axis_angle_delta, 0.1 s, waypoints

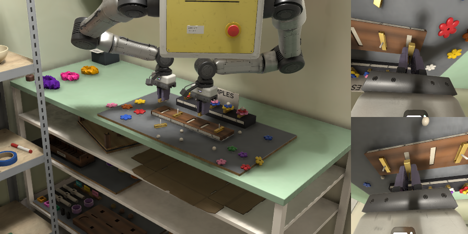R 253 -7 100, 0 1 -100, 64 77 0, 11. L 389 154 99, 0 0 -100, 68 73 0, 11. Base. Camera -1465 89 836, 91 1 -41, 1 -100 1

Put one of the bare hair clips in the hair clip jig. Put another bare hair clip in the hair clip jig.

right position: 0.2 -0.7 0.1; rotation: -0.41 0.19 0.89 0.4; gripper: 0.0
left position: 0.4 -0.6 0.2; rotation: 0.00 0.01 1.00 2.1; gripper: 0.0
base: 0.0 0.0 0.0
